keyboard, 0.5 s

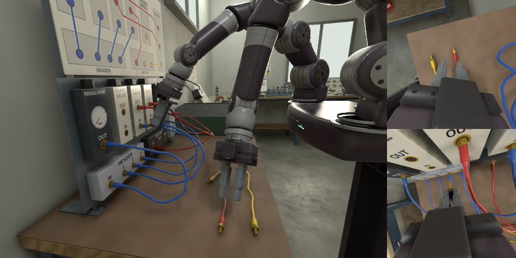R -122 126 592, -46 88 -9, 20 20 96, 12. L 76 264 394, -22 87 -45, -81 9 58, 25. Base. Camera 330, -1 25 97, 100 4 0

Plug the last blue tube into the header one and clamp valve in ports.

R> a20 f7 s21 e1 x12
